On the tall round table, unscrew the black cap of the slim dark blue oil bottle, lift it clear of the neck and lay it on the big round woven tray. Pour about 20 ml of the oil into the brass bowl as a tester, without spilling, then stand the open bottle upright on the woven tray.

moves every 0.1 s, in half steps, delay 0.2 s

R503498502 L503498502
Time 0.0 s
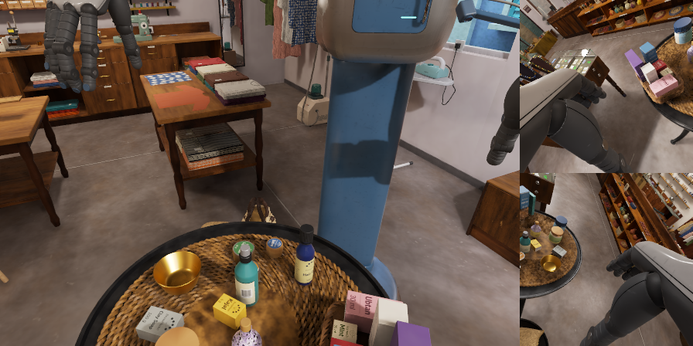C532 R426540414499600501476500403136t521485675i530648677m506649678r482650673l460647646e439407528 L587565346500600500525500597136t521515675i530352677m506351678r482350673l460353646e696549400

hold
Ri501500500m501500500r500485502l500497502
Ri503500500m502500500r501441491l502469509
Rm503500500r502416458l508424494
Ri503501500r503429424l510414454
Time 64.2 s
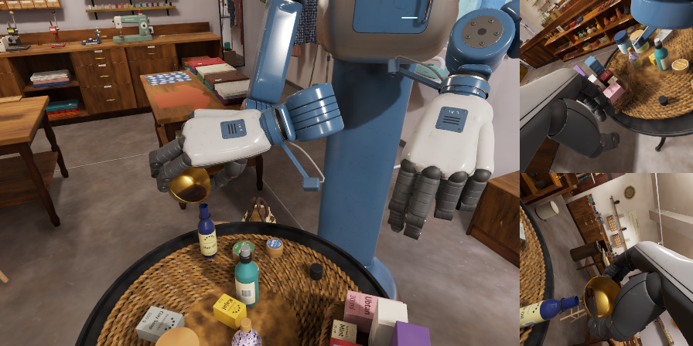C532 R463587385444574538419460458072t521516677i533609678m509610678r486561579l469559572e497592477 L560588358500600500553500585032t521460677i534407678m509407677r486443594l470445584e679479374

hold
hold
hold
hold
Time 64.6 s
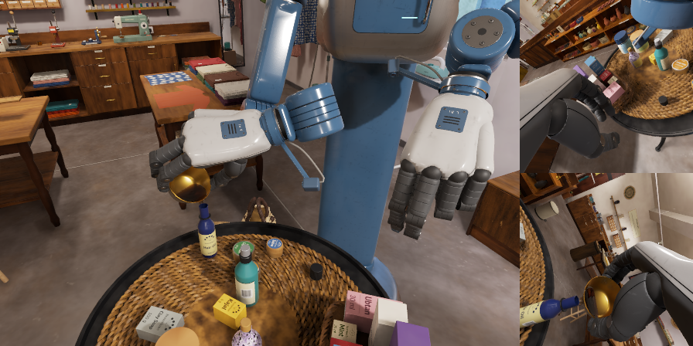C532 R463587385444574538419460458072t521516677i533609678m509610678r486561579l469559572e497592477 L560588358500600500553500585032t521460677i534407678m509407677r486443594l470445584e679479374

hold
hold
hold
hold
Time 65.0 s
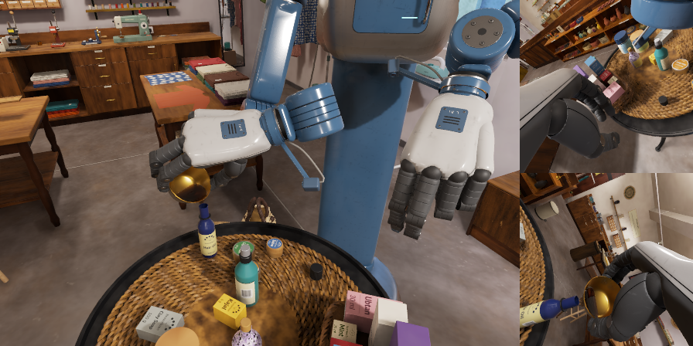C532 R463587385444574538419460458072t521516677i533609678m509610678r486561579l469559572e497592477 L560588358500600500553500585032t521460677i534407678m509407677r486443594l470445584e679479374

hold
R502496501
R501496498
hold
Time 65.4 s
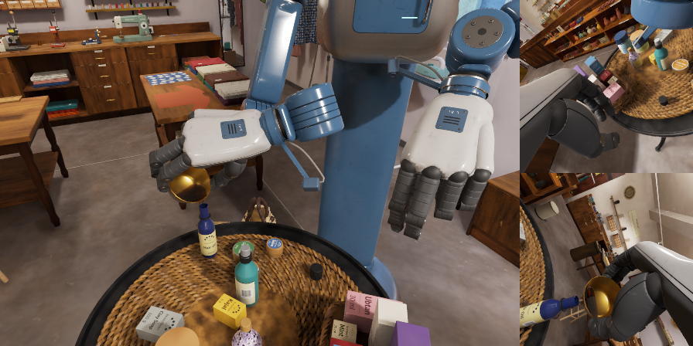C532 R463587385444574538419460458072t521516677i533609678m509610678r486561579l469559572e497592477 L560588358500600500553500585032t521460677i534407678m509407677r486443594l470445584e679479374

R503496500
R503496500500500503500
hold
R502498501
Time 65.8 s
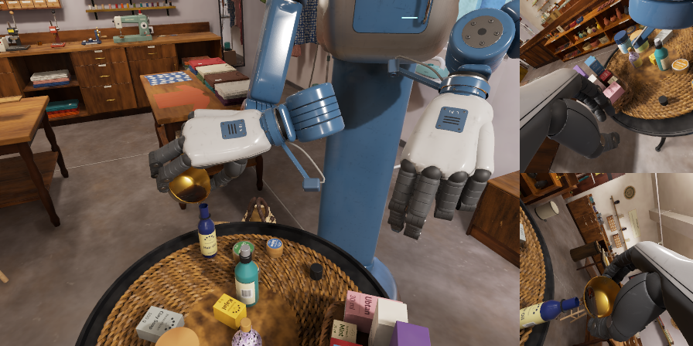C532 R463586384444574538419460458072t521516677i533609678m509610678r486561579l469559572e497592477 L560588358500600500553500585032t521460677i534407678m509407677r486443594l470445584e679479374

hold
R502498501502500501500
hold
hold
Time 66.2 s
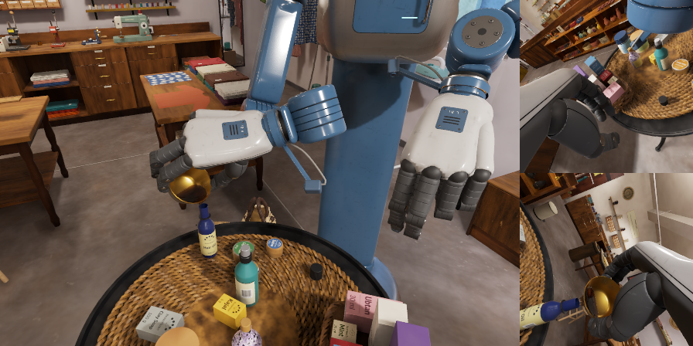C532 R463586384443573538419459458072t521516677i533609678m509610678r486561579l469559572e497592476 L560588358500600500553500585032t521460677i534407678m509407677r486443594l470445584e679479374

R500496503
R500496503500500503500
hold
hold
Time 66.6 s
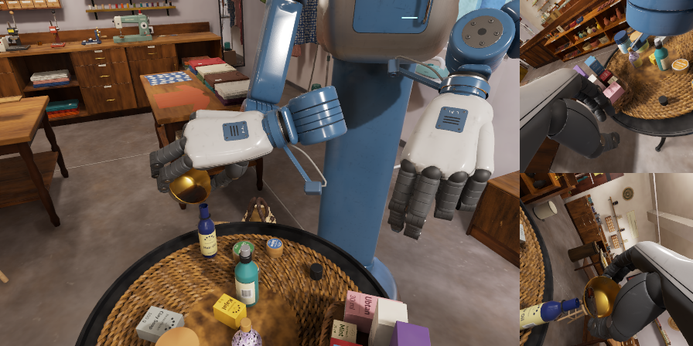C532 R463586383443572539419459458072t521516677i533609678m509610678r486561579l469559572e497592476 L560588358500600500553500585032t521460677i534407678m509407677r486443594l470445584e679479374

R502496501
hold
hold
R502498504502500501500
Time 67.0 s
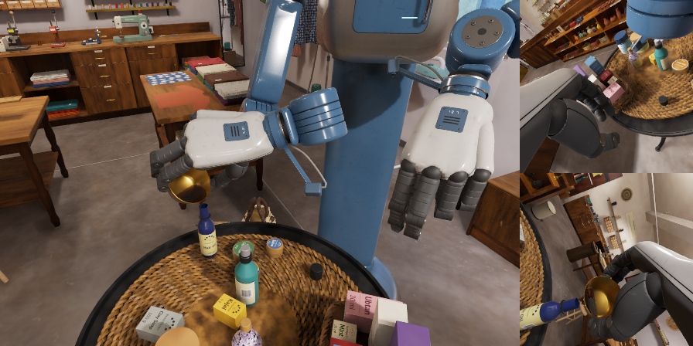C532 R463586383442571539420458457072t521516677i533609678m509610678r486561579l469559572e497591476 L560588358500600500553500585032t521460677i534407678m509407677r486443594l470445584e679479374

hold
hold
hold
hold
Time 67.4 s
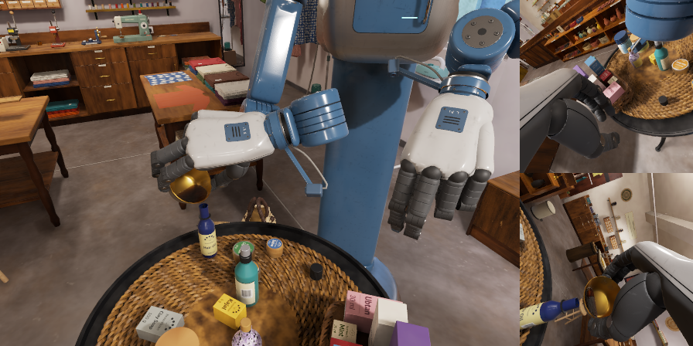C532 R464586383441571539420458457072t521516677i533609678m509610678r486561579l469559572e497591476 L560588358500600500553500585032t521460677i534407678m509407677r486443594l470445584e679479374

hold
hold
hold
hold
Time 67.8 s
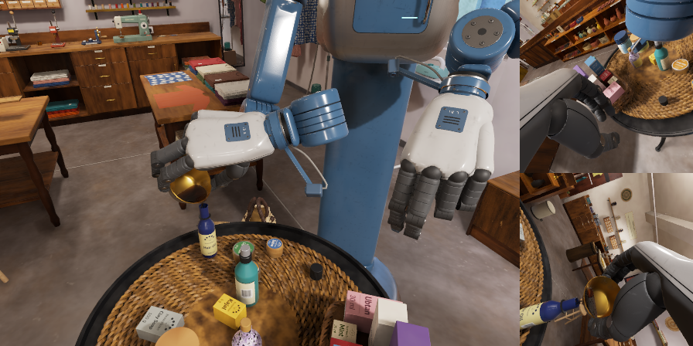C532 R464586383441571539420458457072t521516677i533609678m509610678r486561579l469559572e497591476 L560588358500600500553500585032t521460677i534407678m509407677r486443594l470445584e679479374

hold
hold
hold
hold
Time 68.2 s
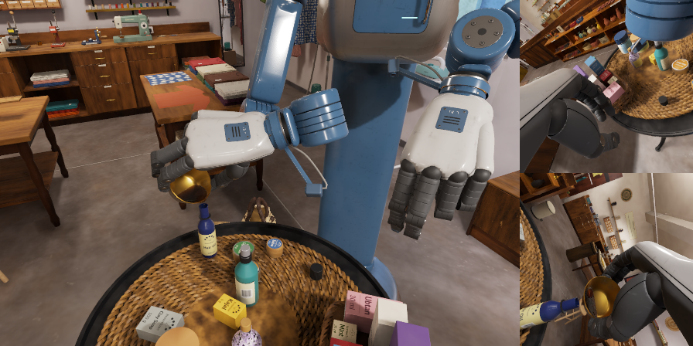C532 R464586383441571539420458457072t521516677i533609678m509610678r486561579l469559572e497591476 L560588358500600500553500585032t521460677i534407678m509407677r486443594l470445584e679479374

hold
hold
hold
hold
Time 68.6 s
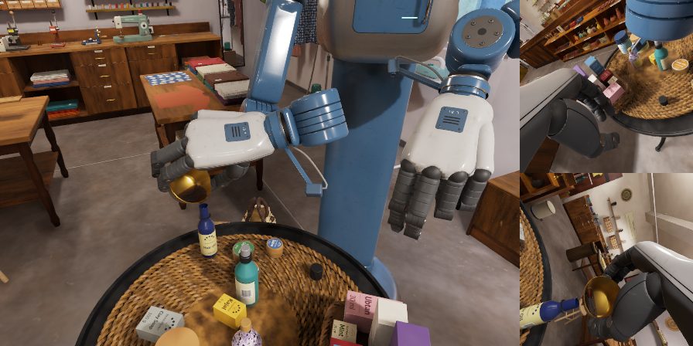C532 R464586383441571539420458457072t521516677i533609678m509610678r486561579l469559572e497591476 L560588358500600500553500585032t521460677i534407678m509407677r486443594l470445584e679479374

hold
hold
hold
hold
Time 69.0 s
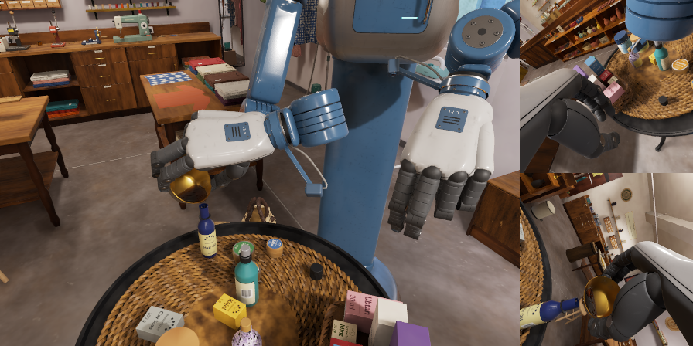C532 R464586383441571539420458457072t521516677i533609678m509610678r486561579l469559572e497591476 L560588358500600500553500585032t521460677i534407678m509407677r486443594l470445584e679479374

hold
hold
hold
hold
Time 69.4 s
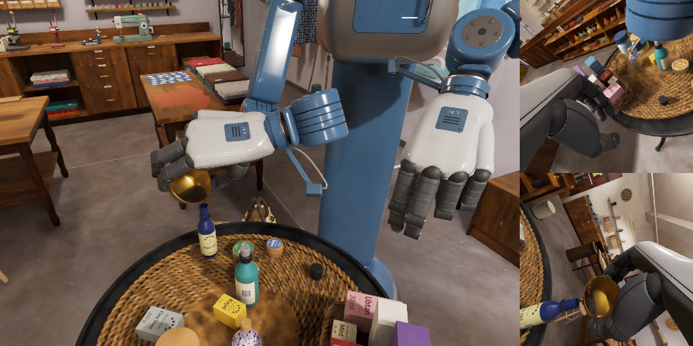C532 R464586383441571539420458457072t521516677i533609678m509610678r486561579l469559572e497591476 L560588358500600500553500585032t521460677i534407678m509407677r486443594l470445584e679479374

hold
hold
hold
hold
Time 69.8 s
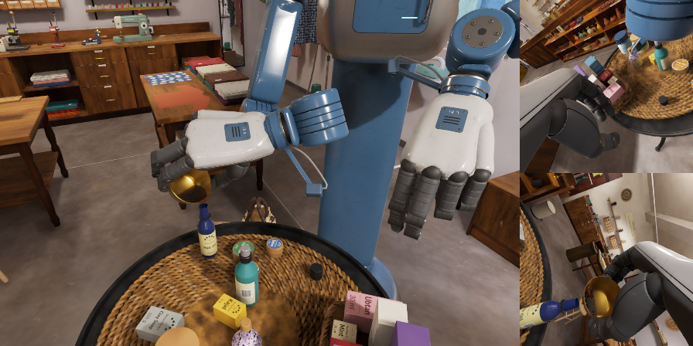C532 R464586383441571539420458457072t521516677i533609678m509610678r486561579l469559572e497591476 L560588358500600500553500585032t521460677i534407678m509407677r486443594l470445584e679479374

hold
R499496502496500495500
R498496503494498491500
R498496506491498488500
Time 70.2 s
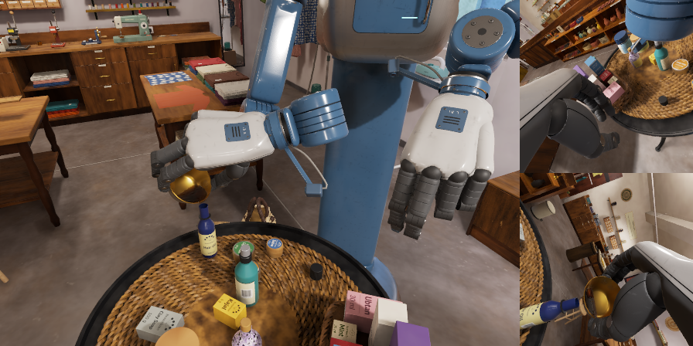C532 R464586383441571539420458457072t521516677i533609678m509610678r486561579l469559572e497591476 L560588358500600500553500585032t521460677i534407678m509407677r486443594l470445584e679479374

R498498506490500487500
R496494505488500486500
R496494505488500483500
R495494506488500483500
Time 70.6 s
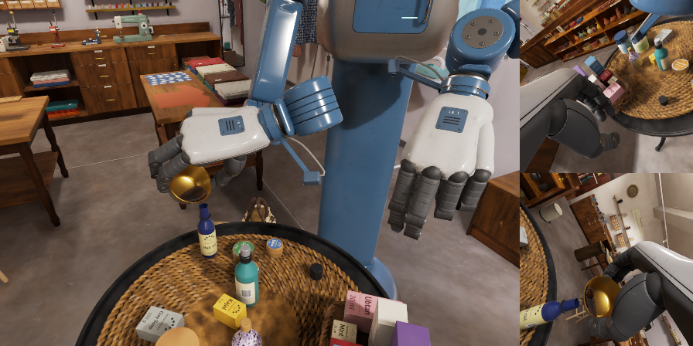C532 R463586384447577535417462459072t521516677i533609678m509610678r486561579l469559572e498592477 L560588358500600500553500585032t521460677i534407678m509407677r486443594l470445584e679479374

R495494506488500486500
R494494505488500486500
R492492504487500485500
R487492498487500485500
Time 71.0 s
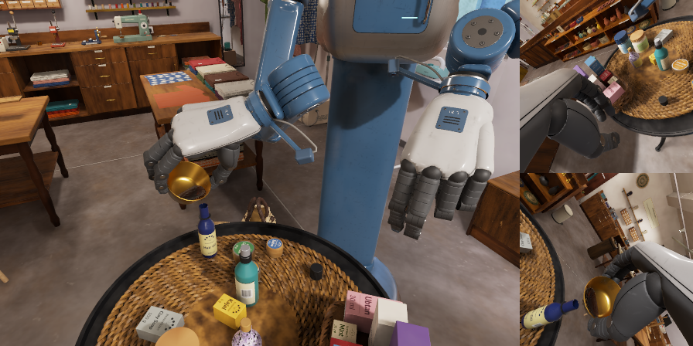C532 R463586384457586528413469462072t521516677i533609678m509610678r486561579l469559572e501593479 L560588358500600500553500585032t521460677i534407678m509407677r486443594l470445584e679479374

R480492490488500486500
R473492482489500484500
R467492477488500483500
R465492476487500485500
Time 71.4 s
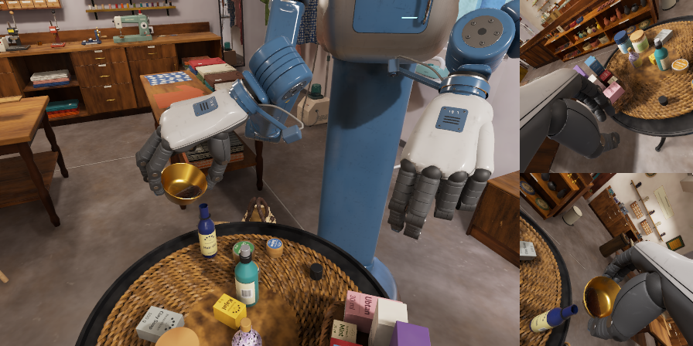C532 R460586382468593519410476464072t521516677i533609678m509610678r486561579l469559572e502594479 L560588358500600500553500585032t521460677i534407678m509407677r486443594l470445584e679479374

R465492476487500485500
R468494476487500485500
R472498474487500485500
R489510469487500488500
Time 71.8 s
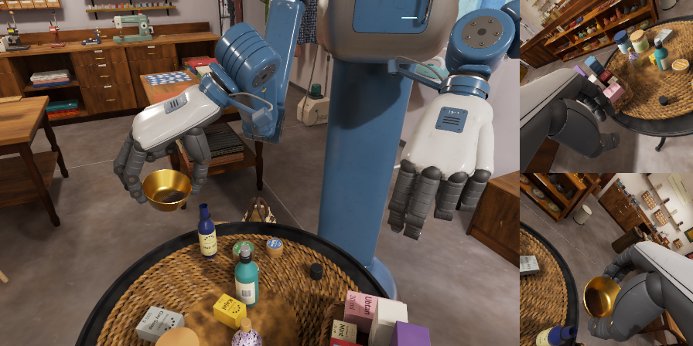C532 R454585376480597512407485466072t521516677i533609678m509610678r486561579l469559572e502592474 L560588357500600500553500585032t521460677i534407678m509407677r486443594l470445584e679479374

R507520465487500488500
R522528461488500486500
R527534461488500486500
R527538465488500489500
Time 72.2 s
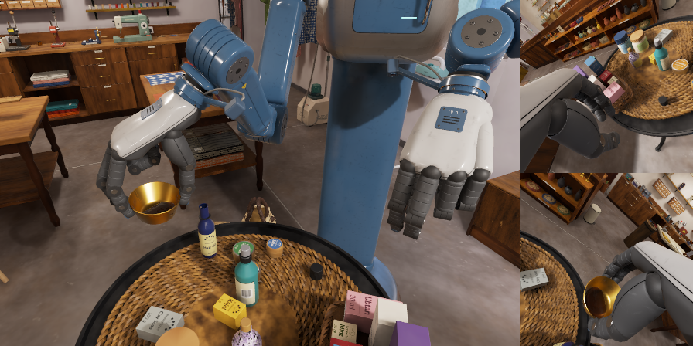C532 R451588369491600503406493467072t521516677i533609678m509610678r486561579l469559572e504591470 L560588358500600500553500585032t521460677i534407678m509407677r486443594l470445584e679479374

R525544471490500490500
R513552482
R508560493496500499500
R503564502497500500500t500514499m501492498
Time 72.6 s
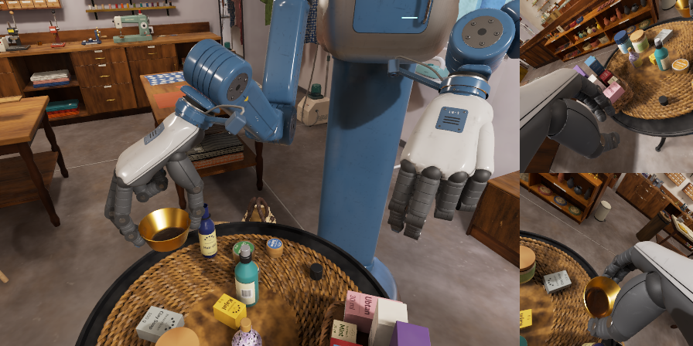C532 R456596360501600496406500467072t521516677i533609678m509610678r486561579l469559572e510591469 L560588357500600500553500585032t521460677i534407678m509407677r486443594l470445584e679479374

R502560504
R502552504e499506517
R502542504e496504512
R500530503
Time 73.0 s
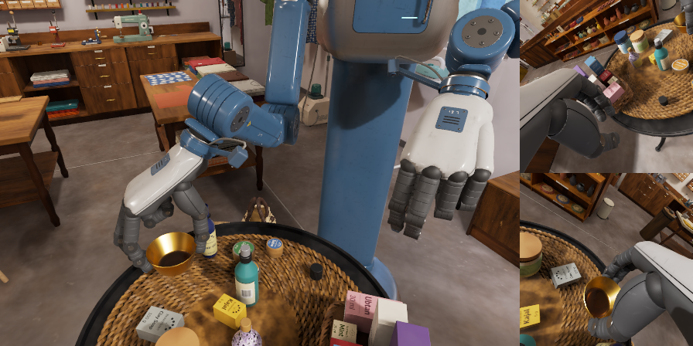C532 R457609359502600495406500467072t521516676i533609678m509610678r486561579l469559572e512593473 L560588358500600500553500585032t521460677i534407678m509407677r486443594l470445584e679479374

R500522503
R502512501
R502512504
R500512503
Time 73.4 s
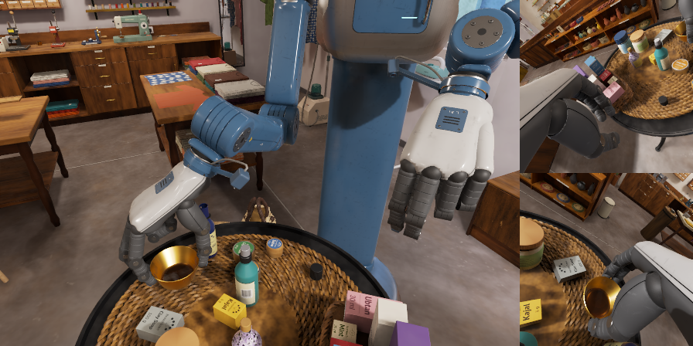C532 R457617359502600495406500467072t521516676i533609678m509610678r486561579l469559572e512595476 L560588358500600500553500585032t521460677i534407678m509407677r486443594l470445584e679479374

R500512503
R500506503
hold
Rt502515499m500493498
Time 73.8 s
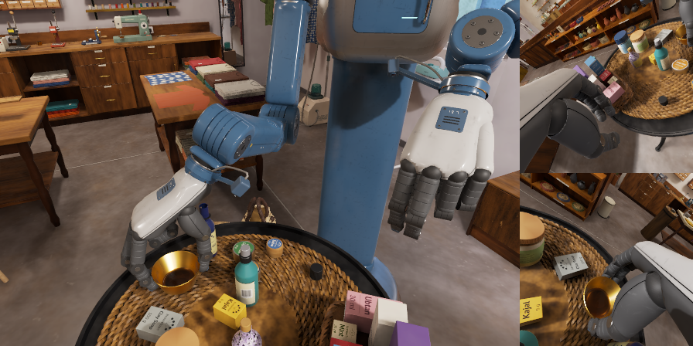C532 R457620359502600494406500467072t521516676i533609678m509610678r486561579l469559572e513595478 L560588358500600500553500585032t521460677i534407678m509407677r486443594l470445584e679479374

hold
hold
hold
hold
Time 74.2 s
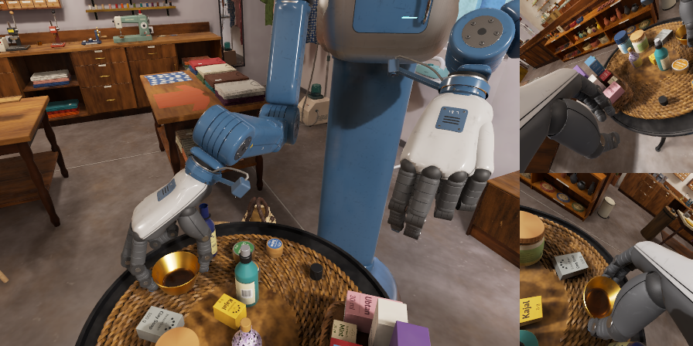C532 R457621359502600494406500467072t521516676i533609678m509610678r486561579l469559572e513595478 L560588358500600500553500585032t521460677i534407678m509407677r486443594l470445584e679479374

hold
hold
hold
hold
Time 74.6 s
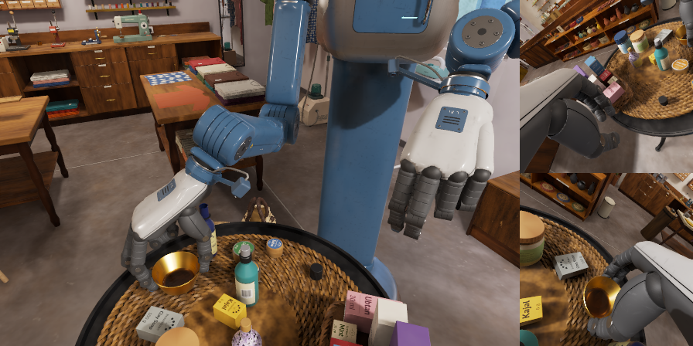C532 R457621359502600494406500467072t521516676i533609678m509610678r486561579l469559572e513595478 L560588358500600500553500585032t521460677i534407678m509407677r486443594l470445584e679479374

R500500503t501507500i500496499m500496499
Rt500499500i500499500m500499500
Ri500501500m500501500
hold
